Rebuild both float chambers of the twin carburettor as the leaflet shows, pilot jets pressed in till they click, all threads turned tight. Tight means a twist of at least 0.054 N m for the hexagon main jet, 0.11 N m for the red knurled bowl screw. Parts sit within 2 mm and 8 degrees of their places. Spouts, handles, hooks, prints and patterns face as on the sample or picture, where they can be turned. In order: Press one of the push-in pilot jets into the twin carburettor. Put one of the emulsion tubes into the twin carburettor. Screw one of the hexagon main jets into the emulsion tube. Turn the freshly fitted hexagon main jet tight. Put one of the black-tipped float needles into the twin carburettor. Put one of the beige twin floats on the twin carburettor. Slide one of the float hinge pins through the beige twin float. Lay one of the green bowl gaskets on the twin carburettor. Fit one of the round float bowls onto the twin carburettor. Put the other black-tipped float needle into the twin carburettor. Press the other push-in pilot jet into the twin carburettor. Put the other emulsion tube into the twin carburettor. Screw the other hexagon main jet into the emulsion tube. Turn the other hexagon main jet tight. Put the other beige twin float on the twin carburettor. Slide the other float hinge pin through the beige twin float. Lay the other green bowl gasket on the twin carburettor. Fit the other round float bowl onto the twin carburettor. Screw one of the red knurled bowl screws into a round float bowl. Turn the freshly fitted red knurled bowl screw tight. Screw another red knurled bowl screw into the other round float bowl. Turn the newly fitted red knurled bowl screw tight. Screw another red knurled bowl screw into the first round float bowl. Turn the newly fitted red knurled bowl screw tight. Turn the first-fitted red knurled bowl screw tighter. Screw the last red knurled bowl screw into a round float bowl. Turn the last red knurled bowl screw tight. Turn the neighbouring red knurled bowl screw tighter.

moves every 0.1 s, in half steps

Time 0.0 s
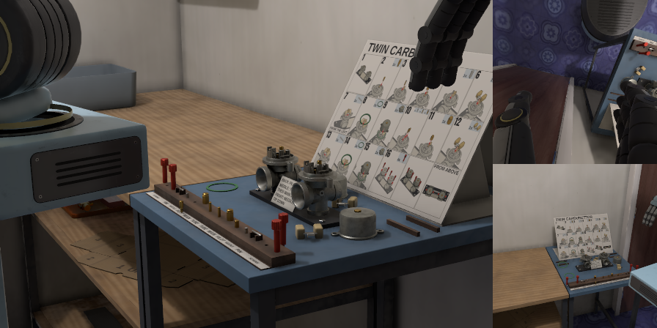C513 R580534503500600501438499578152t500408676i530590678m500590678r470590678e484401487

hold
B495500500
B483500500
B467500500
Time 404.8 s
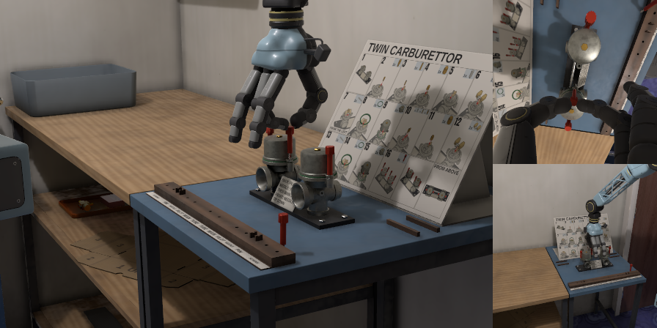C513 R522568608500600500418500443007t500482658i530595676m500513660r470595676e467426536

R500506500
R500506500
R500504500
hold
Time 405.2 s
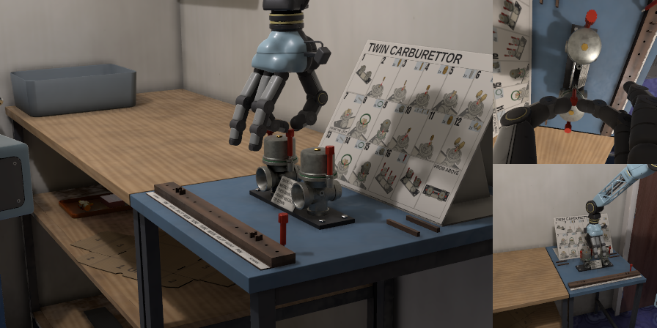C513 R522570608500600500418500443007t500482658i530595676m500513660r470595676e467426536

hold
R500502500
R500506500e510504495
hold
hold
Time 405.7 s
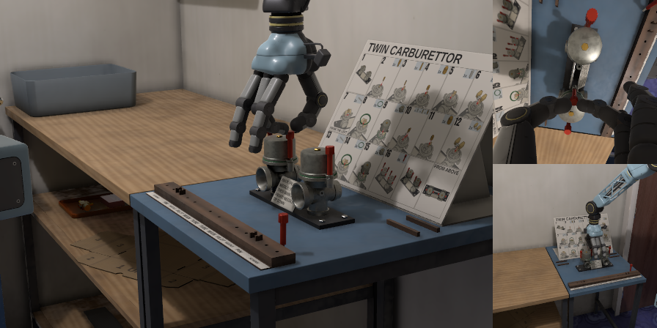C513 R522570608500600500418500443007t500483658i530595676m500513660r470595676e468427536

hold
R500500500500524500500t500508495m500489494
R500500500500550500500t500509495m500488494
R500500500500578500500
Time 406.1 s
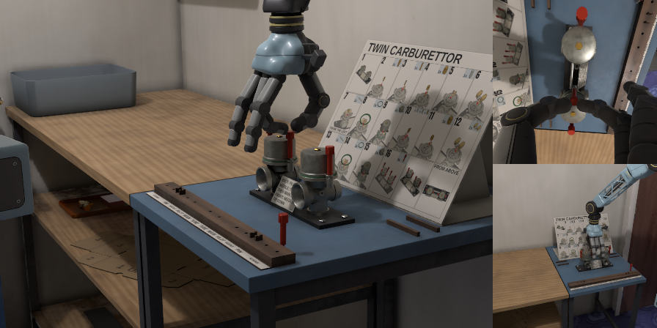C513 R522570608500600500410500456007t500483658i530595676m500513660r470595676e467427537

R500500500502596501500
R503500499502606501500e464500534
R503500499500608500500
R503500499499608502500
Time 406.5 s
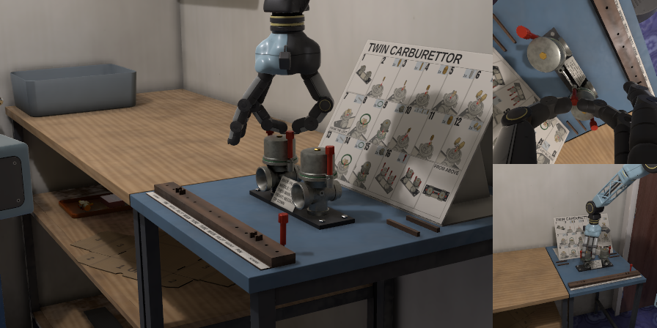C513 R522570608500600500403500524007t500483658i530595676m500513660r470595676e460427543

R503500499500610500500
R503500499500608500500
R501500498498608499500e459508535
R501500498500608500500
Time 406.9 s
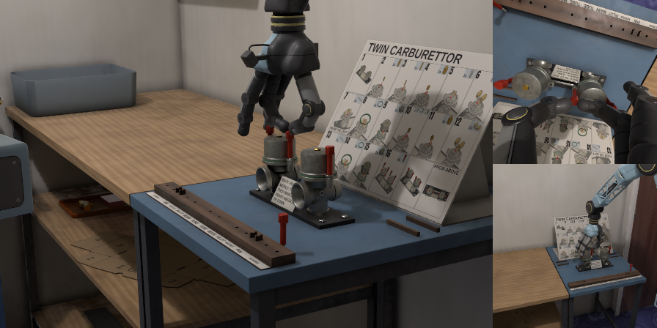C513 R522571608499600500446499584007t500484658i530595676m500514660r470595676e454428549

R501498498500608500500
R501498496500606500500e464512533
R501498496500604500500
R501500498500602500500m500486492
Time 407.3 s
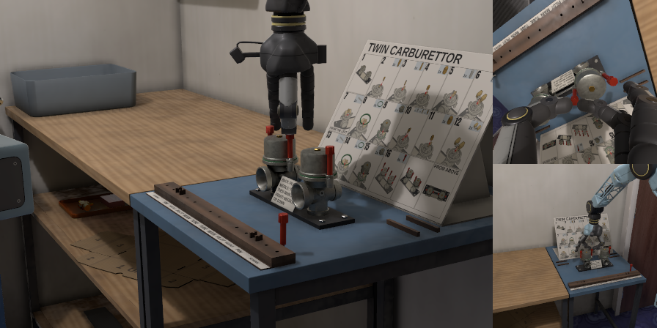C513 R523571608499600500518500598007t500484658i530595676m500514661r470595676e446430556

R501500498500602500500e466518533
R501500498499604502500
R501498498498604499500
R501498498500604500500e464522534
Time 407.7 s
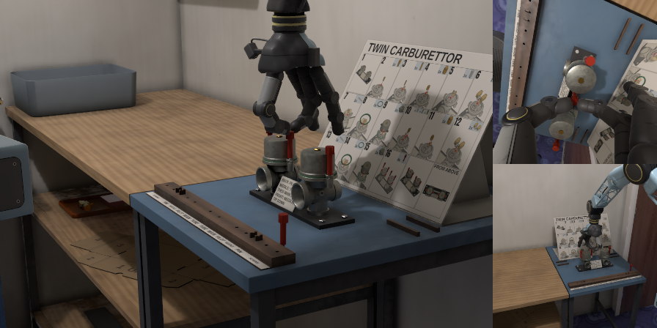C513 R523571608499600500578501562007t500484658i530595676m500514661r470595676e440434562

R501498498500604500500
R501498498500602500500
R501498498499600502500
R501498498500598500500e468528534
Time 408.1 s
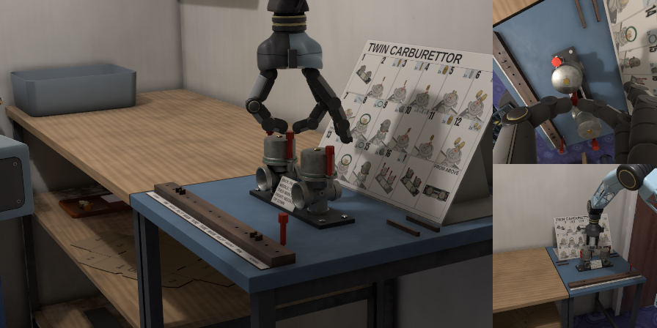C513 R523571607499600500600501496007t500483658i530595676m500514661r470595676e433438568

R501498498500572500500
R501498498498536499500
hold
hold
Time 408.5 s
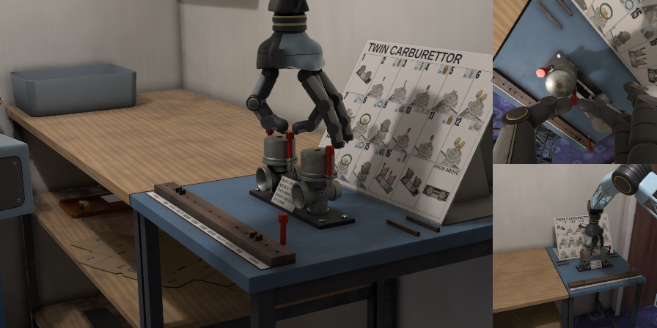C513 R523571607499600500593501463007t500483658i530595676m500513661r470595676e430441572

R500498500500494500500t500507495m500488493
R500496500500486500500t500503498m500494497
R500492500501456498500t500499500m500500501
R500488500501422496500m500501500
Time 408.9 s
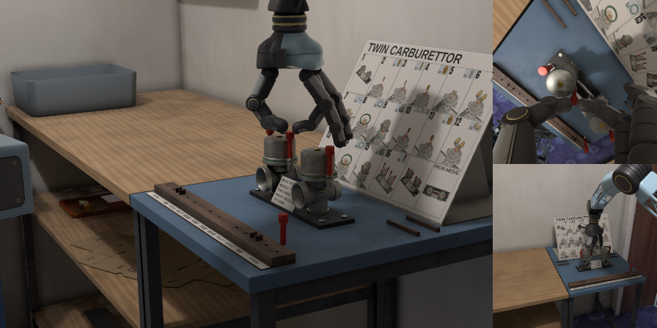C513 R523570607499600500597500475007t500483658i530595676m500513661r470595676e431440570

R499488497501402496500t500499500
R499494497501398496500t500498500i500507497m500503499r500507497e524470466
R498500499501398496500t500497500i500518490m500504500r500518490
R500500500501400496500t500498500i500520488m500503500r500520488
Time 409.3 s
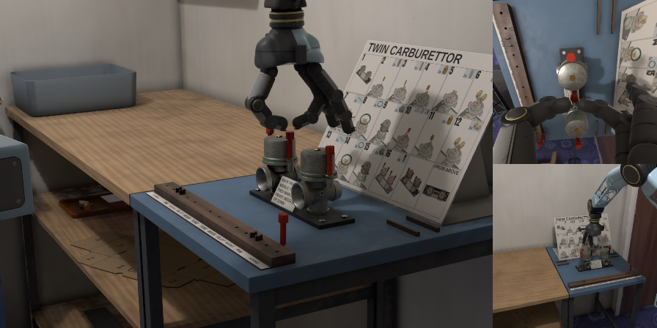C513 R523569607502600502590498543011t500481658i530602673m500516660r470602673e436433563

R501498498501402498500i500518488m500502500r500518488
R501498498503402499500i500513490r500513490
R498500499503402499500i500509493r500509493e538480462
R501500498503402499500i500506495r500506495
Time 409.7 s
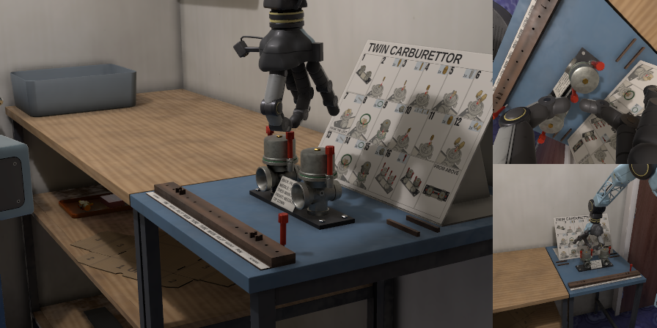C513 R523569607501600504550496586013t500480658i530620661m500517661r470620661e444428555

R500500500504404499500
R502500501504404499500
R501500498504402501500e545492466
R500500500502402501500
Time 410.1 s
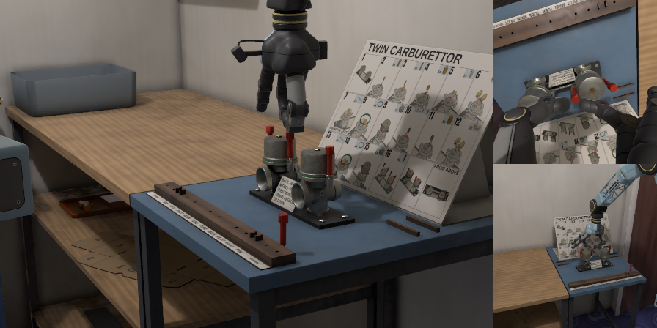C513 R523569607498600507476493597014t500480658i530624657m500518661r470624657e452426548

R500500500503402503500
R501500498503400503500
R503500499503398503500e544508474
R500500500501396503500
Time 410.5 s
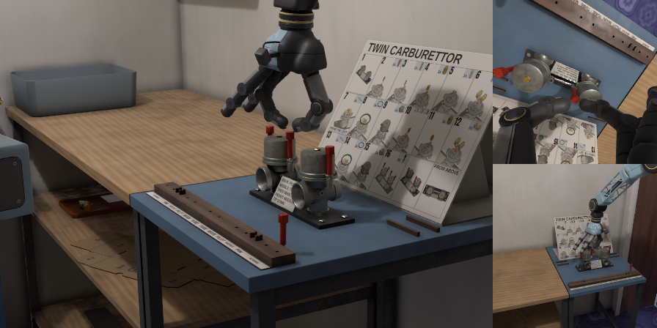C513 R523569607492600505419490558014t500480658i530624657m500518661r470624657e462427542

R499502502501394503500
R499500502501392504500
R500502500501390504500e537518491
R499508502499388504500
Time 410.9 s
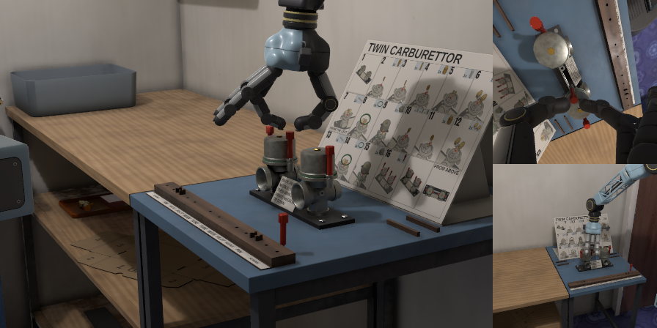C513 R522569607488599499402488487014t500480658i530624657m500518661r470624657e469430539

R497514501499398504500
R499510502499436502500
hold
hold
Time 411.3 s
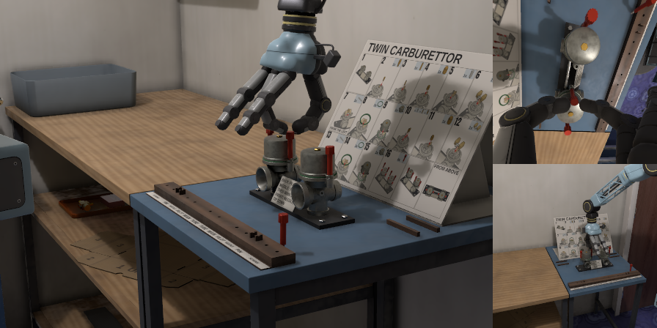C513 R522570608489599493419487443014t500480658i530624657m500518661r470624657e473433538

hold
hold
R501502498
hold
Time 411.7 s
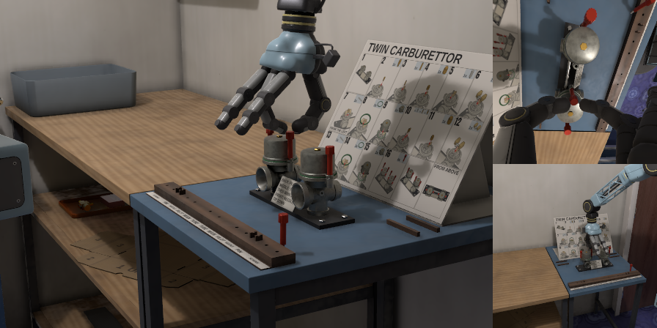C513 R522570608489599493419487443014t500480658i530624657m500518661r470624657e473433538

hold
hold
R500500500500502500500t500502500m500498500
R500500500500508500500t500505500m500494500
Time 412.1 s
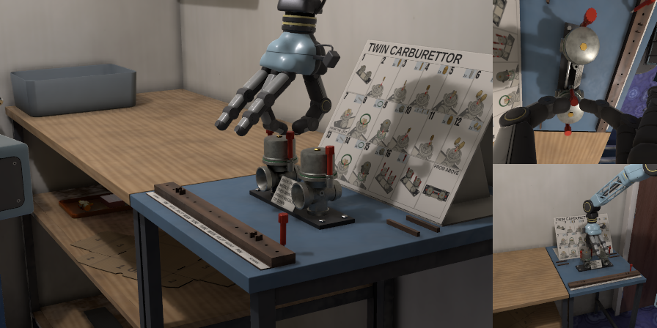C513 R522571608489599493418487444012t500481658i530624657m500517661r470624657e473433538

R500500500500520500500
R501498498500536500500t500500499m500494500
R499500497500568500500t500503498i500499501m500494497
R499502497500598500500i500497503m500494496r500497503e476490509
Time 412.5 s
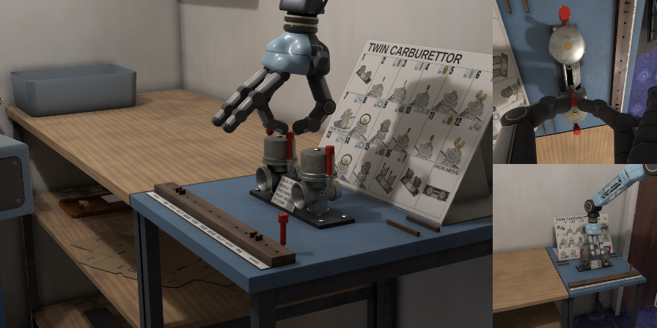C513 R522571607487599497404487475008t500482658i530624658m500513661r470624657e472432538

R501502498500612500500t500504498i500495504m500494496r500495504
R501500498500612500500r500494505
R501500498500612500500r500497503
R501500498500612500500i500498502r500498502e460482514
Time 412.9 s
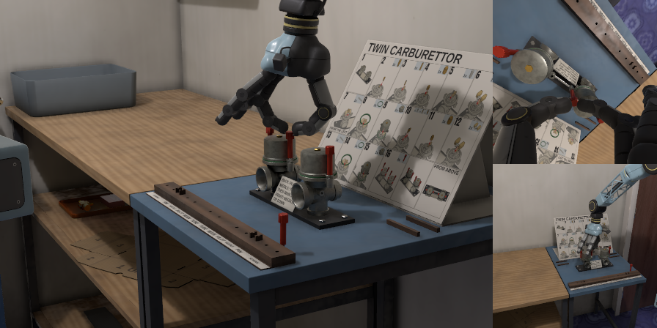C513 R522571607488599506415487551007t500483658i530619661m500514660r470619662e466429540

R499500497502610501500
R499500497502608501500t500504498i500497503m500493496r500499500
R499500497500606500500e450490526
R499500497500602500500t500505498i500500499m500491495r500499501
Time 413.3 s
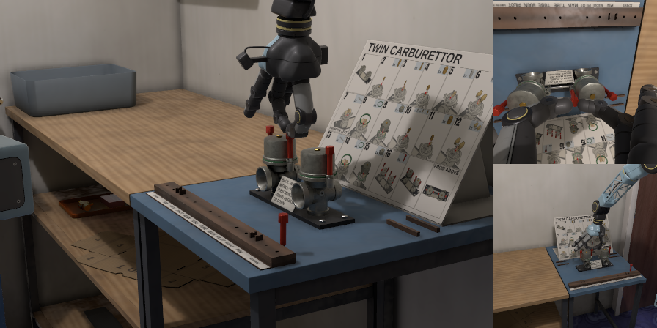C513 R522571607495599513473486595007t500484658i530617664m500514660r470617663e457426544

R499500497500600500500m500489495r500496503
R501500498500596500500i500501499m500489494e444502537
R501500498498594499500t500505497m500488493r500498501
R499500497498594499500t500505497m500487493r500497502
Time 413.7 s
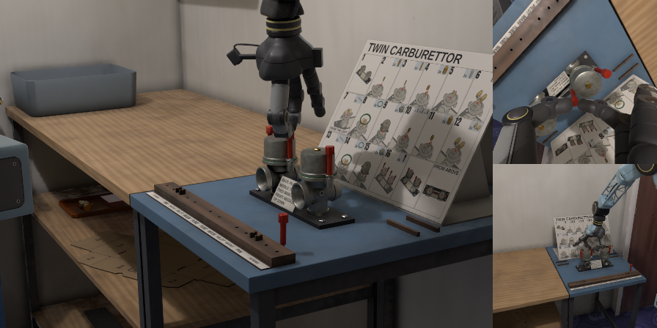C513 R522571607504599512538487592007t500484658i530614666m500515661r470614665e446426551

R499500497500592500500t500506496i500503497m500486492
R499500497500592500500r500496502e440522548
R499500497499590502500t500507496i500502498m500484491r500497502
R499500497497590501500
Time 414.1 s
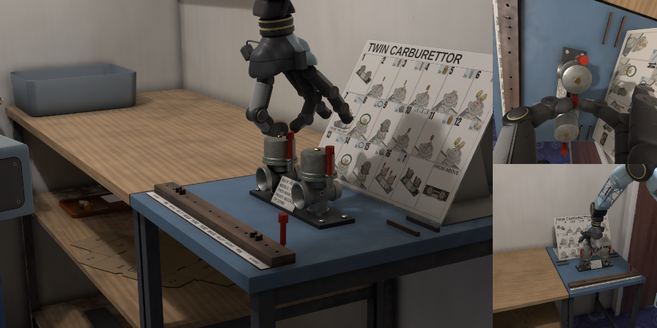C513 R522571608510599508581487557007t500484658i530611668m500515661r470610668e435429560

R499500497498590499500t500508496i500504497m500483490r500498501e442540555
R499500497498590499500t500508495m500482489r500498502
R499500497500590500500
R499502496500590500500t500509495i500503498m500481488r500498502e457552549
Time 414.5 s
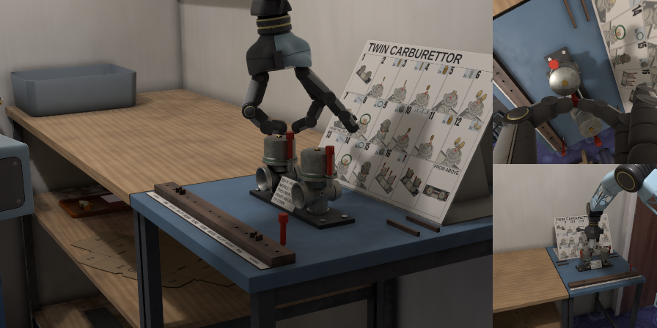C513 R523571608512599500599488490007t500484658i530612668m500514661r470609669e425437569

R499502496498592499500t500509494m500480487r500499501
R499502497497594501500
R497502497499594502500t500510493i500500499m500479486r500501499
R497502497499594502500e481558538
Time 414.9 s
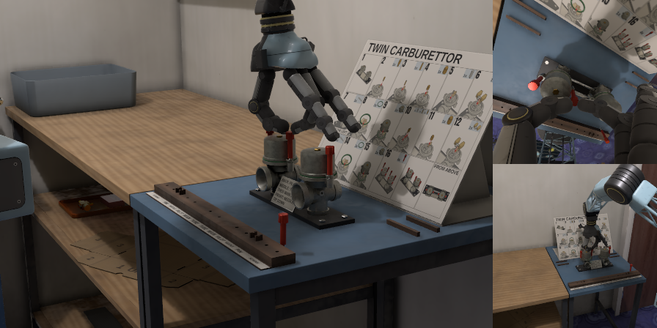C513 R523571608509599492573488432007t500484658i530612667m500514661r470608670e419448578

R497502497497594501500t500511493i500499501m500478485
R497500497497594501500t500512493i500493504m500477485r500498501
R497500497497594501500m500476484r500496502
R497502497500594500500t500513492i500498501r500495502e503546524
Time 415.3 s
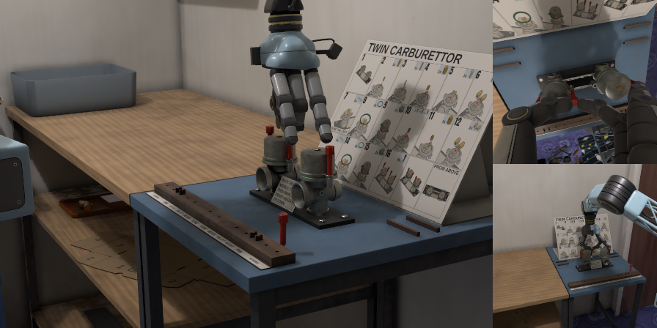C513 R523571607501599487516487402006t500484658i530603673m500514661r470606671e418458584

R497502497500594500500m500476482r500495503
R497502497499594502500t500514491i500508495m500475482r500495503
R496502499497570501500
R496502499497534501500t500515491i500504497m500474481r500496502
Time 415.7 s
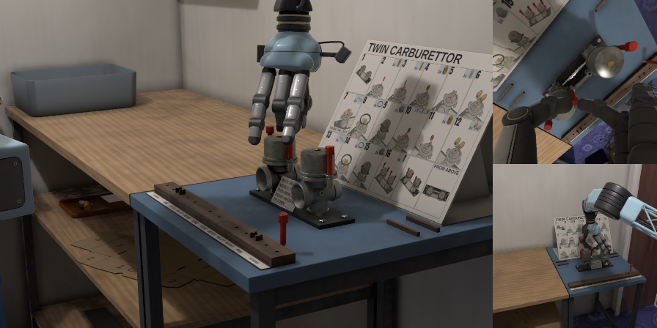C513 R523571607495599488462487409006t500484658i530609670m500514661r470600674e419465587

hold
Rt500516490m500473480r500497501
Ri500496502m500472479r500497501
Rt500511493i500497502m500480487r500499500
R496500499499496502500t500503499i500500501m500495498r500501500
